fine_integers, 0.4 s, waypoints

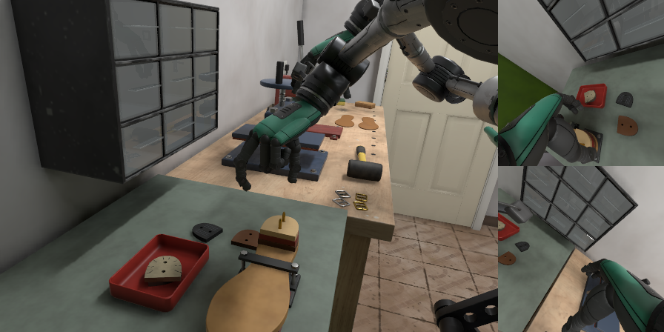R 463 -229 275, 0 0 -100, 100 0 0, 96, tips 15 -12 123, 21 106 124, 4 106 125, -13 107 122, -28 104 102. L 494 61 166, 1 2 -100, -75 -66 -2, 74, tips 15 -2 125, 24 -91 125, 6 -91 125, -10 -40 66, -21 -39 60. Base. Camera 356 589 400, 29 -88 -36, -94 -33 5
46257,-22883,27545,-22214,-22209,4,9600,1494,-1203,12306,2112,10563,12425,394,10632,12533,-1255,10667,12163,-2814,10435,10223,49388,6062,16578,-28453,12793,-7,7394,1500,-243,12453,2385,-9143,12540,630,-9133,12519,-966,-4030,6579,-2080,-3904,5954,0,0,0

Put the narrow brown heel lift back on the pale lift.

46278,-22866,27541,-22215,-22210,6,9600,1492,-1200,12307,2112,10562,12425,393,10631,12533,-1256,10666,12164,-2814,10434,10224,51573,3791,15619,-24689,19192,2,7446,1514,-209,12450,2382,-9186,12538,628,-9202,12520,-970,-4032,6582,-2085,-3883,5928,14,-7,-1
